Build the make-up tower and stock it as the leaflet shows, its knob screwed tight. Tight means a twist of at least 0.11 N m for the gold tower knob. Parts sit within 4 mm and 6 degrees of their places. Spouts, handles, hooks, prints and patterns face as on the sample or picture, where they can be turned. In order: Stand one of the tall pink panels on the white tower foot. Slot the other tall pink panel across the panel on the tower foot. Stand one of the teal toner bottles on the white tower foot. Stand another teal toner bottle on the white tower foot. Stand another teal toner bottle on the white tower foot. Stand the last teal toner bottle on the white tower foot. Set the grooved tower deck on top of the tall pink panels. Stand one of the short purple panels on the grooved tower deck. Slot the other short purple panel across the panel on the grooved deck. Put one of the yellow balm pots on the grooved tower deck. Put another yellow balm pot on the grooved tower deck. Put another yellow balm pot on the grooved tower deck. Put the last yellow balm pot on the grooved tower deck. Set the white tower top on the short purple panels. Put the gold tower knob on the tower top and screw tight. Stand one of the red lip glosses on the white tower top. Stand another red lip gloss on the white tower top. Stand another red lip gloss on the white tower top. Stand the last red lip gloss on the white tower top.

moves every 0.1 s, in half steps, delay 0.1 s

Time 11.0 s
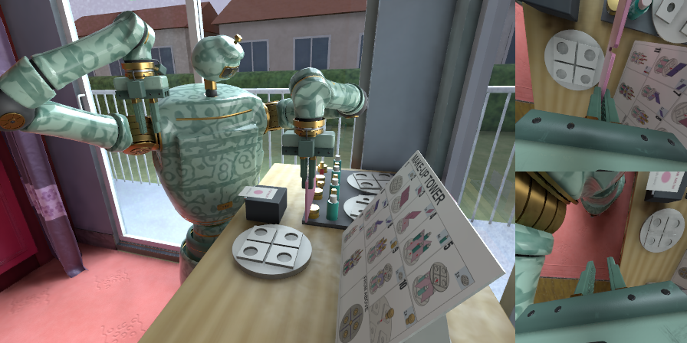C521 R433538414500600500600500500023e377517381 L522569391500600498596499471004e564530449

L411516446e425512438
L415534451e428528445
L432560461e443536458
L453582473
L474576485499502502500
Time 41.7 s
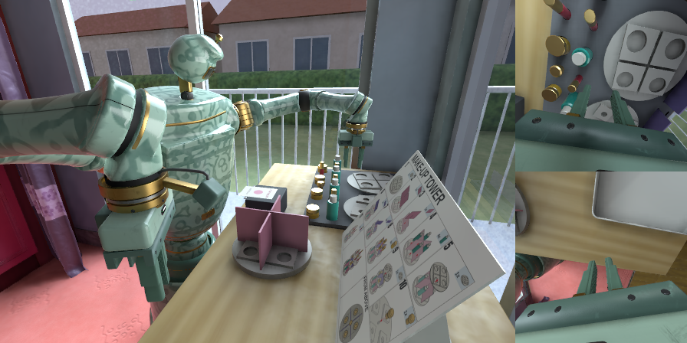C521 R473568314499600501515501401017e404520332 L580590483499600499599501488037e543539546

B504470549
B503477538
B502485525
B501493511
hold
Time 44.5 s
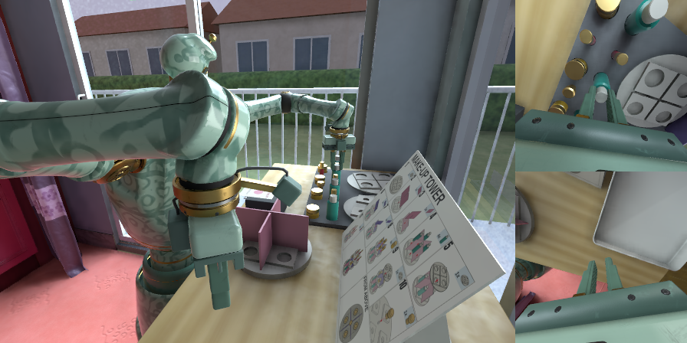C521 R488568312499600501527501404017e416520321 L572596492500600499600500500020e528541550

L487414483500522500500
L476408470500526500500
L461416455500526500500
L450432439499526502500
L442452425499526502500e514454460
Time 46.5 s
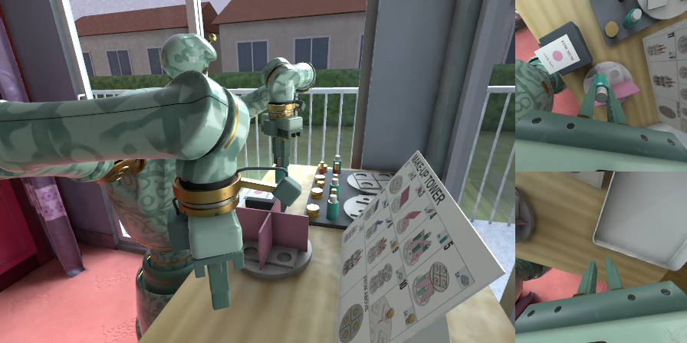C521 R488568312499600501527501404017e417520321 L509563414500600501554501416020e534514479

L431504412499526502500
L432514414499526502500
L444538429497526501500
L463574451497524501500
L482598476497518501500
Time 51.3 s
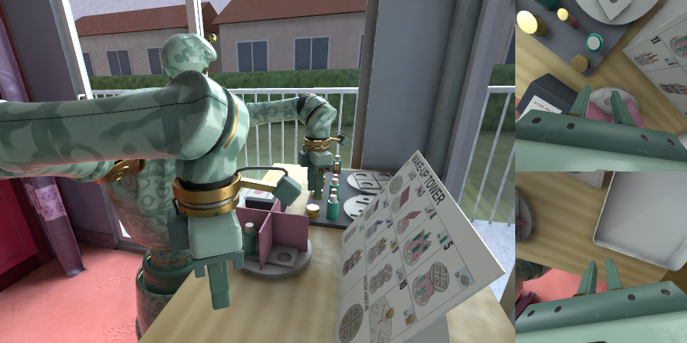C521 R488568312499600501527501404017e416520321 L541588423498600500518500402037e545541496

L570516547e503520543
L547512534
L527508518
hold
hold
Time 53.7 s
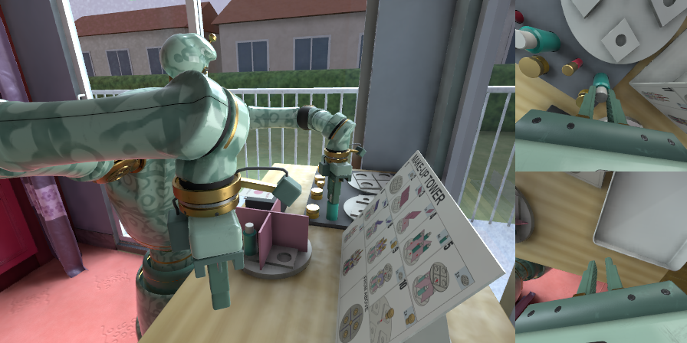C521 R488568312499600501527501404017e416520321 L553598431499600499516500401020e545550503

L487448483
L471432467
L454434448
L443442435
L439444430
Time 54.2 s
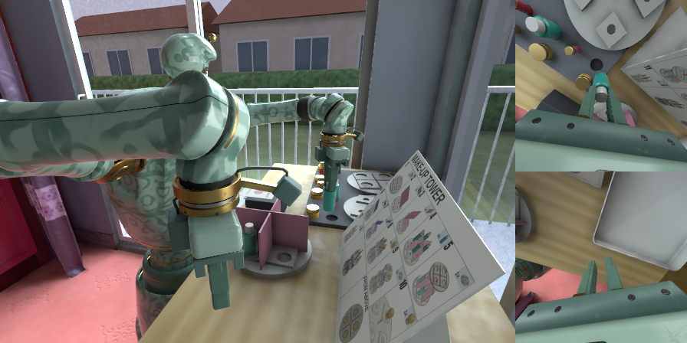C521 R488568312499600501527501404017e416520321 L545582422499600500516500401020e544536492

L439446430
L439446430
L439446430498500499500
L437450429
L435460428
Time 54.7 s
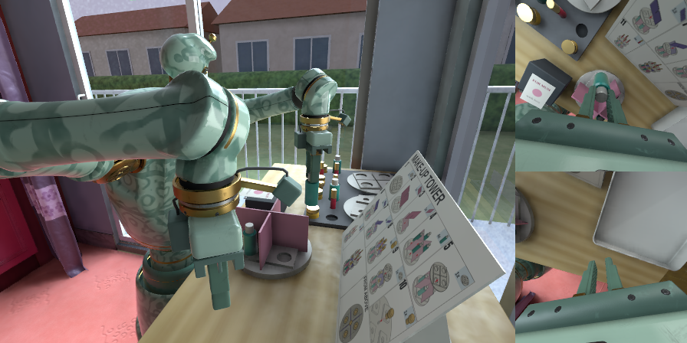C521 R488568312499600501527501404017e417520321 L528566402499600500517500401020e535523472

L434486425
L437518429
L454560448
L474592469
L487604486
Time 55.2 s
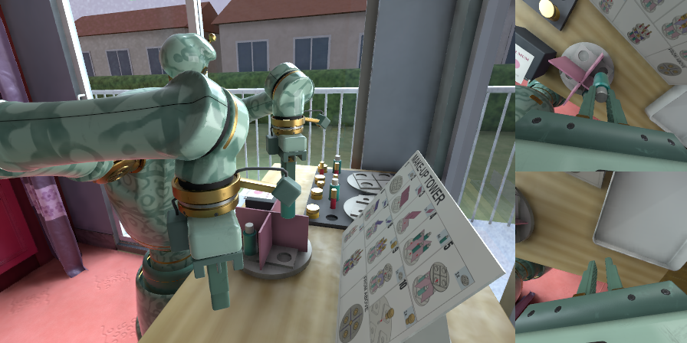C521 R488568312499600501527501404017e416520321 L513571385500600500517500401020e527528455

L495602497
L499578502
L501550503
L499524502
L499508502
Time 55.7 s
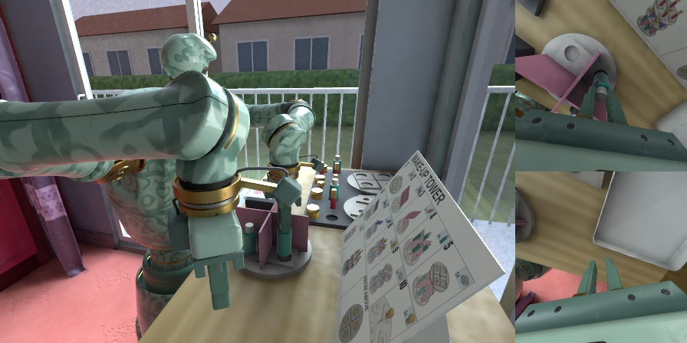C521 R488568312499600501527501404017e416520321 L512592384499600500517500401020e529540455

hold
hold
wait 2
L497506501
L497510501
L500512500
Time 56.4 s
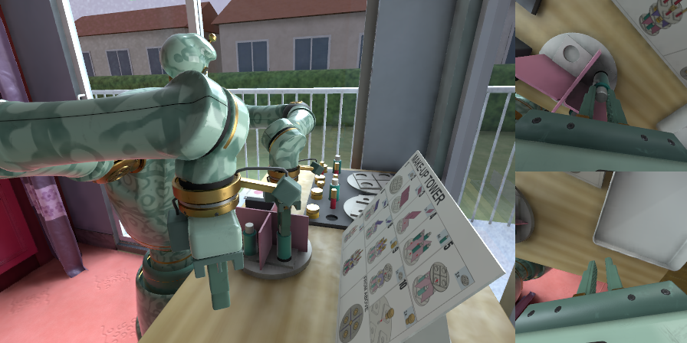C521 R488568312499600501527501404017e416520321 L512593384499600500517500401020e529540455

L500514500
L499514502
L499514502
hold
hold
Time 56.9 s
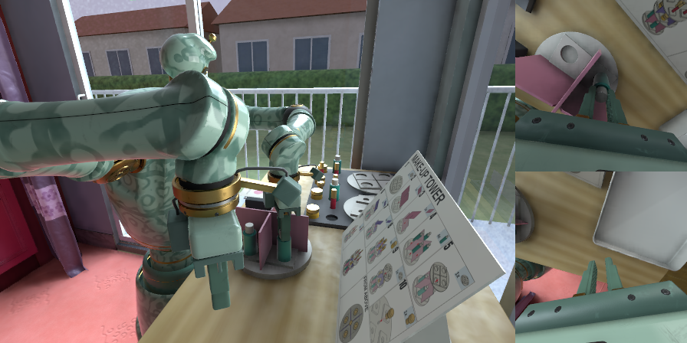C521 R488568312499600501527501404017e416520321 L512596384499600500517500401020e529542455

hold
hold
L500502500500500500513
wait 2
L497502501
L497494501
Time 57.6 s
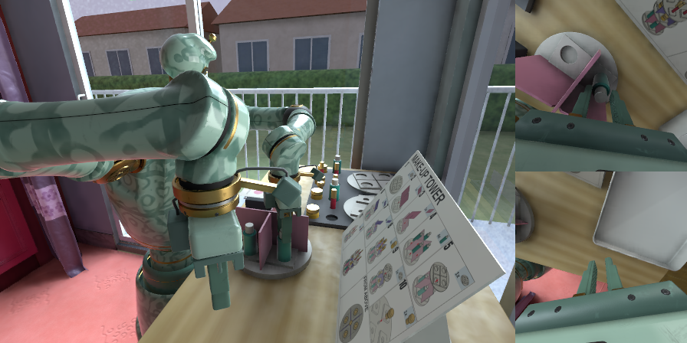C521 R488568312499600501527501404017e416520321 L512596383499600500517500401033e529542455

L499482502
L501462505
L505442512
L518442529500500500504
L536458558
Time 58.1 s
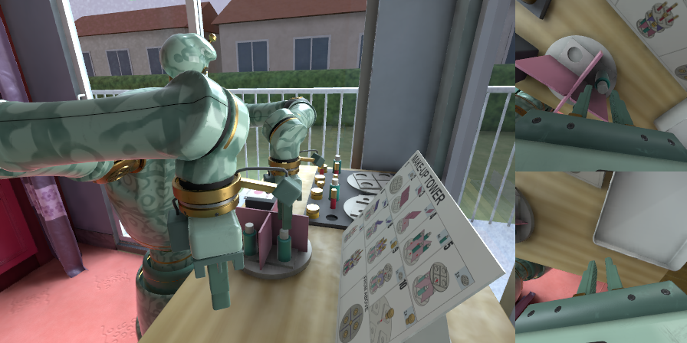C521 R488568312499600501527501404017e416520321 L514584387500600500517500401037e531535458

L548480576
L553500584
L552510585
L552514585
L554514586
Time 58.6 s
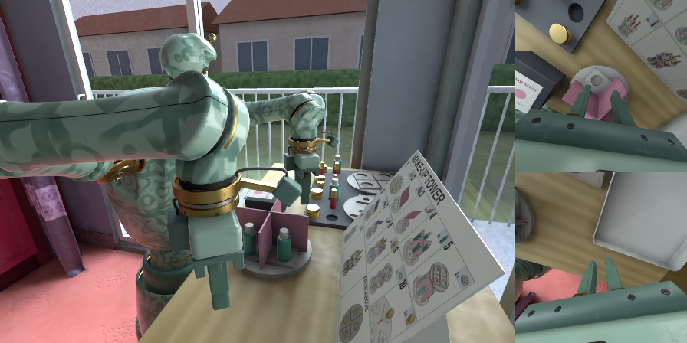C521 R488568312499600501527501404017e416520321 L527583406499600499517499401037e540534476

L554514586
L552516585
L552516585
L554514586
L554514586
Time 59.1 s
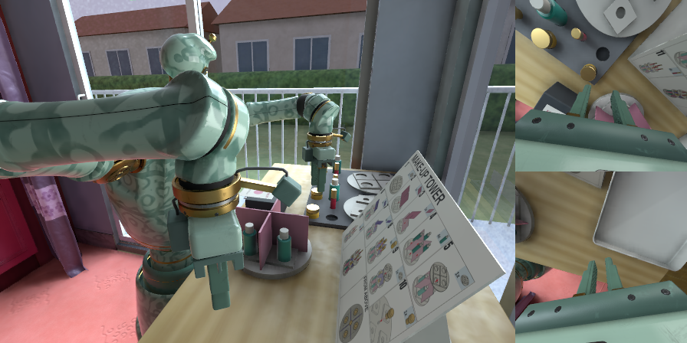C521 R488568312499600501527501404017e416520321 L543586432499600499516499401037e545539505

L552514585
L553512584
L552512583
L550512582
L542512568
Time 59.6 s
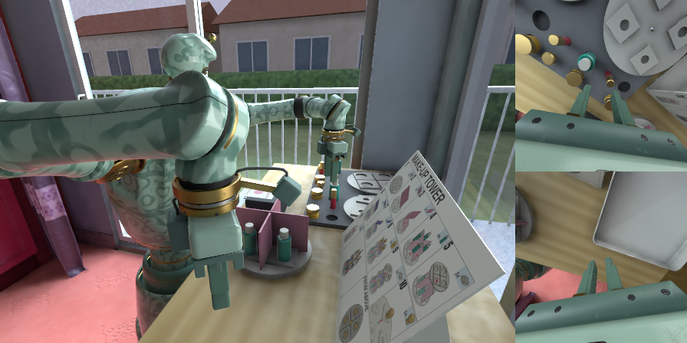C521 R488568312499600501527501404017e416520321 L557589453499600499516499401037e543543523

L529508546
L516506525503498499500
hold
hold
hold
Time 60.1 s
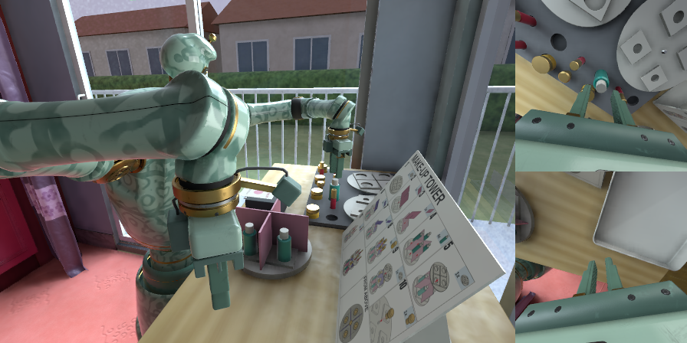C521 R488568312499600501527501404017e416520321 L563590461499600499517499401037e540545531

L500516500
L500532500
L497538501
L497536501
L500522500
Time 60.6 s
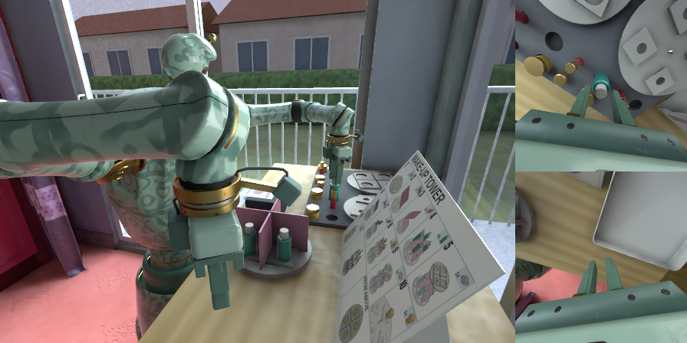C521 R488568312499600501527501404017e416520321 L563598461499600500517500401037e540549531

hold
hold
L499502502498500499481
hold
hold
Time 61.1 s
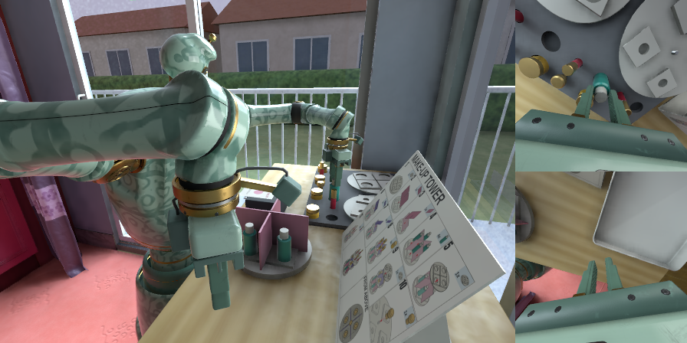C521 R488568312499600501527501404017e416520321 L563598461499600499517499402020e540550531

hold
L498498499
L497486501
L497468501
L497440498
L491418492
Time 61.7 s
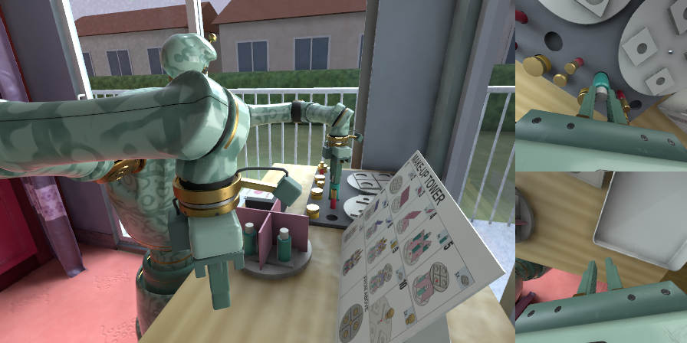C521 R488568312499600501527501404017e416520321 L562595461499600499517499401020e540548531

L474410481
L456416468
L437436452
L425456441
L420474435
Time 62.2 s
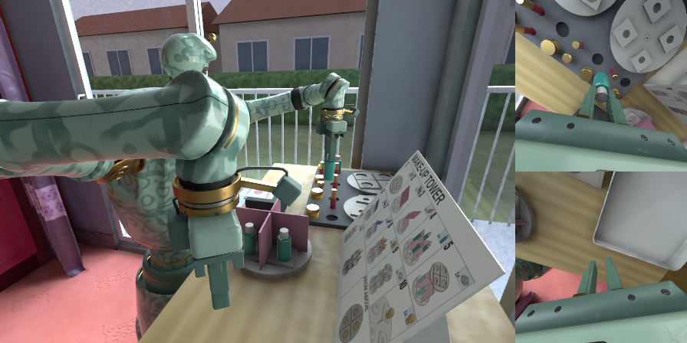C521 R488568312499600501527501404017e416520321 L553573454500600499517499401020e541534525

L415484435
L413488434
L415488435
L415488435
L414490432
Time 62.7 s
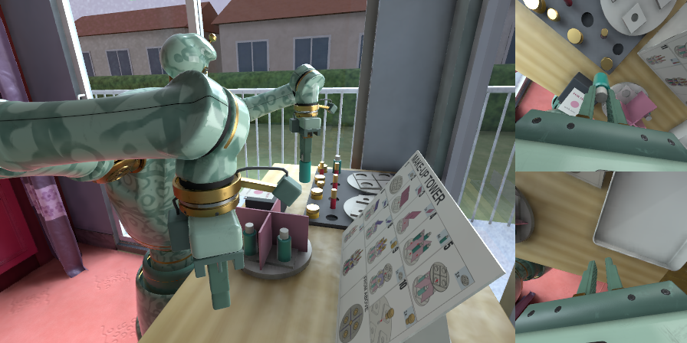C521 R488568312499600501527501404017e417520321 L528567435500600500517500402020e541522504

L414488432
L414490432
L416498433
L420514438
L441550454
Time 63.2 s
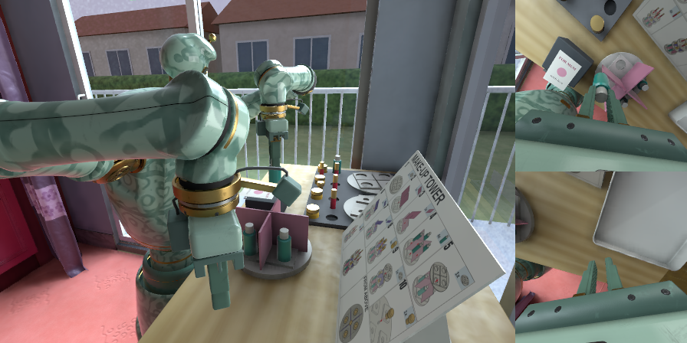C521 R488568312499600501527501404017e417520321 L507565419500600501518501402020e536515485

L465586473
L486602488
L496600495
L498578499
L499550502
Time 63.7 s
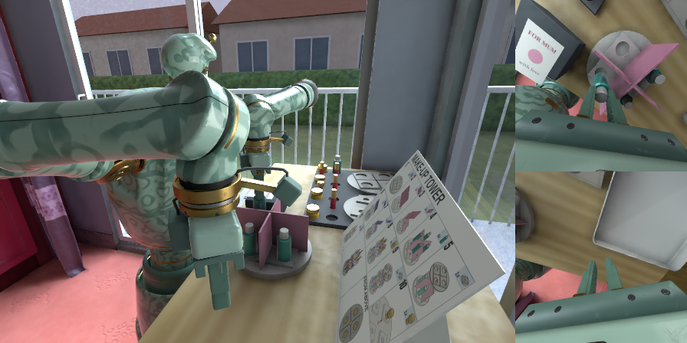C521 R488568312499600501527501404017e416520321 L498588412500600501518501402020e537530472

L499524502
hold
hold
hold
L500506500
L500512500
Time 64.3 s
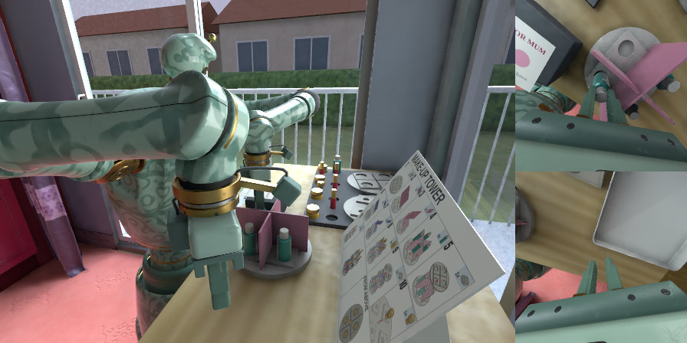C521 R488568312499600501527501404017e416520321 L498592412500600501518501402020e538532472

L499514502
L499514502
L499514502
L499514502
L500510500
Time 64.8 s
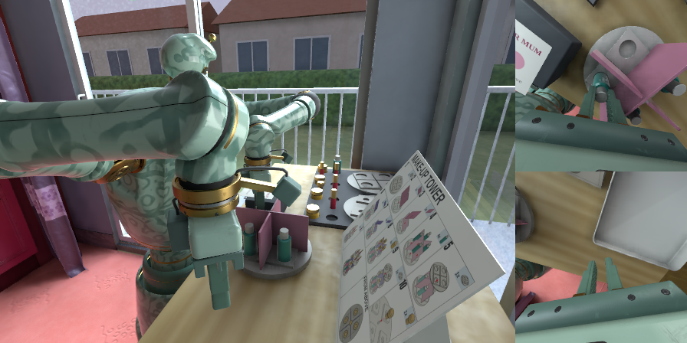C521 R488568312499600501527501404017e416520321 L498596412500600500518501402020e538535472

hold
hold
hold
L500502500
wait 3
L499502502500500500513
hold
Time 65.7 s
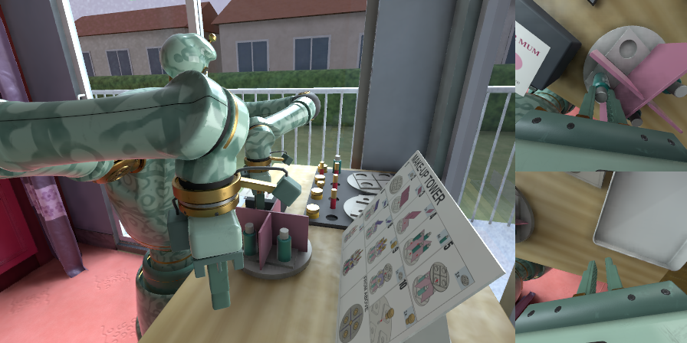C521 R488568312499600501527501404017e416520321 L498596412500600501518501402029e538535472

hold
hold
L500496500
L500484500
L502464504
L510440515
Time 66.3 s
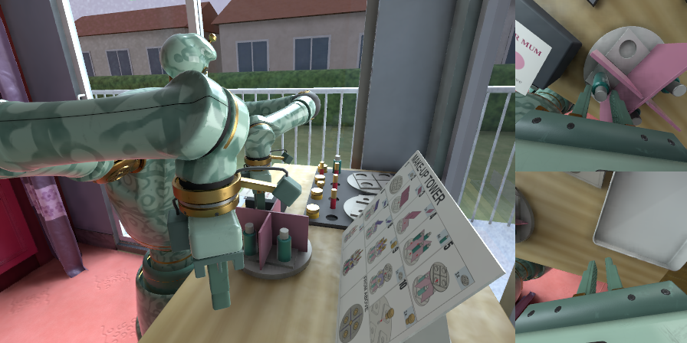C521 R488568312499600501527501404017e416520321 L498593412500600501518501402033e538532473

L522436534500500500504
L541456561
L556480579
L563500587
L565508588
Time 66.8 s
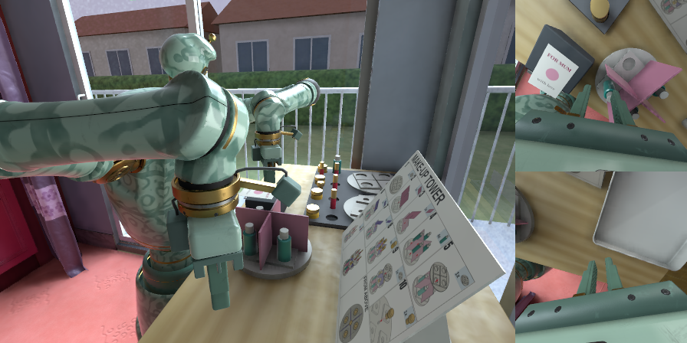C521 R488568312499600501527501404017e416520321 L507582424500600500518500402037e541526488

L564512590
L564512590
L564512590
L564512590
L565512588
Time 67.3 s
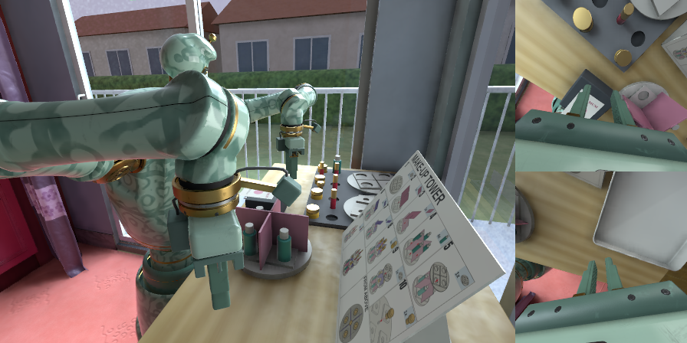C521 R488568312499600501527501404017e416520321 L526583450499600499517499402037e541534525

L565512588
L564512590
L564512590
L565512591
L566512589
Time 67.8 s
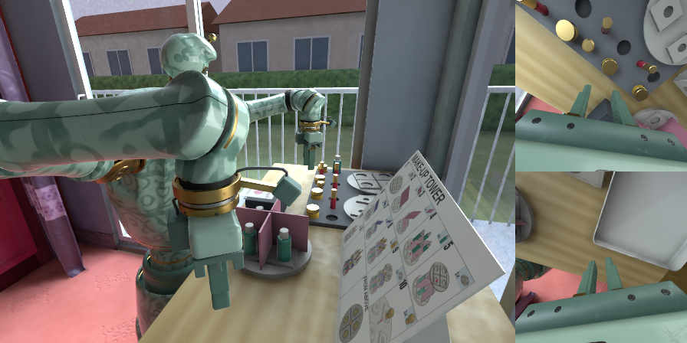C521 R488568312499600501527501404017e416520321 L544586474499600499517499401037e531541548

L566512589
L565510591
L564510590
L565512591
L565512591
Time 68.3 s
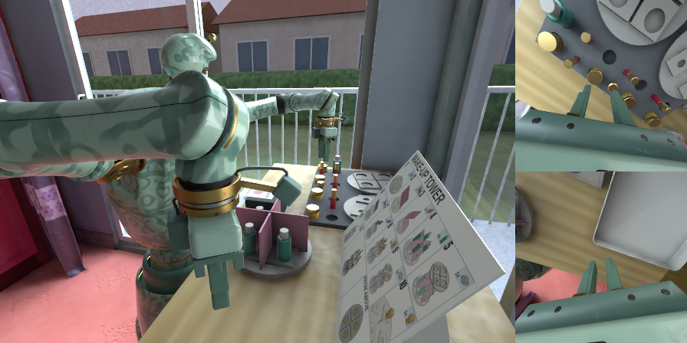C521 R488568312499600501527501404017e416520321 L563588498499600498517498401037e521545559

L565512588
L564512585
L556510579
L539508557
L524506535
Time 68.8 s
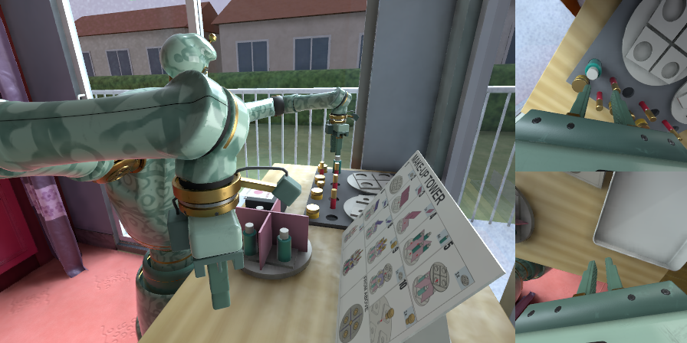C521 R488568312499600501527501404017e416520321 L580590520499600497517497401037e519546561

hold
L502504504
hold
hold
L500518500
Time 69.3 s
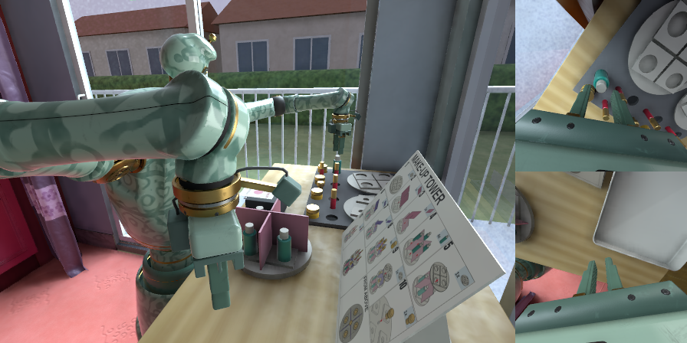C521 R488568312499600501527501404017e416520321 L582590522500600498517498401037e519546560

L500532500
L498538499
L498536499
L499522502
L499508502
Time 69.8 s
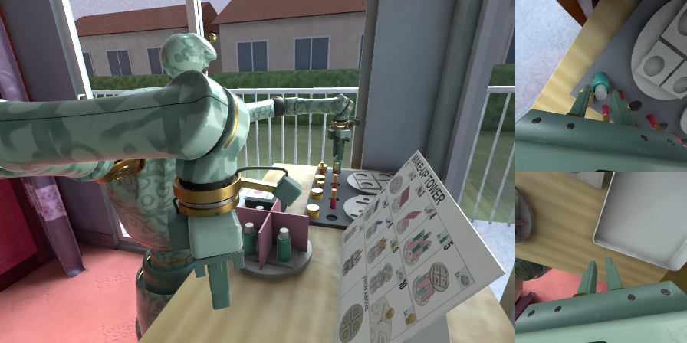C521 R488568312499600501527501404017e416520321 L582598522500600498517498402037e519548561

hold
L498502499500500500481
hold
L500502500
hold
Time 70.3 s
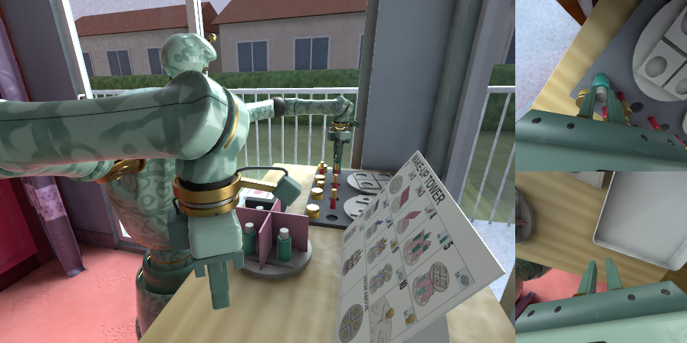C521 R488568312499600501527501404017e416520321 L582599522500600498517498402020e519548561

L500500500
L500486500
L498468499
L496440495
L493418489
L484410472e513470489
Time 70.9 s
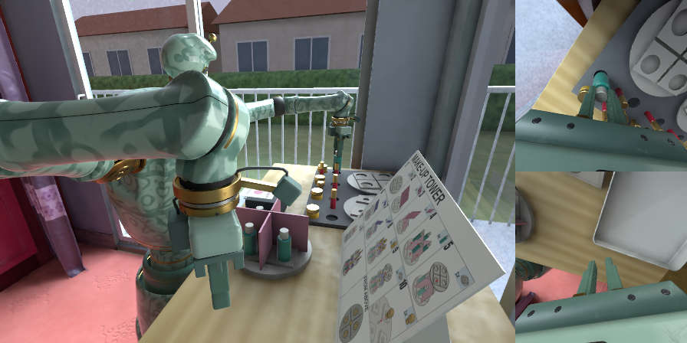C521 R488568312499600501527501404017e416520321 L581588521500600498517498401020e520546560

L474412453
L464432431
L457456415
L452480408
L447496403
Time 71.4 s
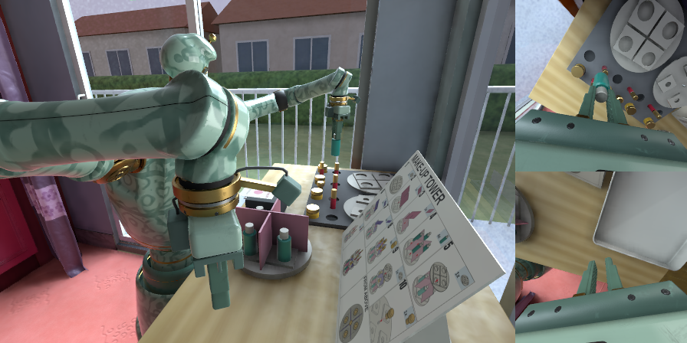C521 R488568312499600501527501404017e416520321 L572570505500600499517499401020e525539555

L447506403
L448510401
L448514401
L447514403
L446514402
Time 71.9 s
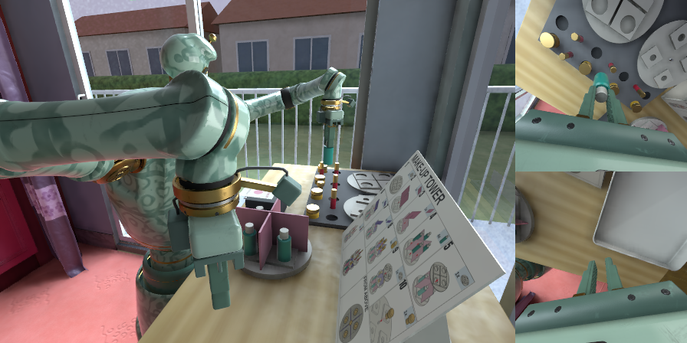C521 R488568312499600501527501404017e416520321 L558571478500600500517500401020e533536543

L446512402
L447512403
L448514401
L448514401
L447512403e517478406
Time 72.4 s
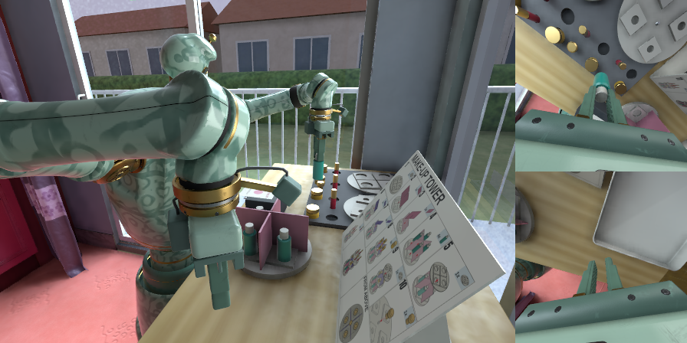C521 R488568312499600501527501404017e416520321 L545574454500600500517500401020e540533526

L447512403
L448512401
L448512401
L447512403
L447512403
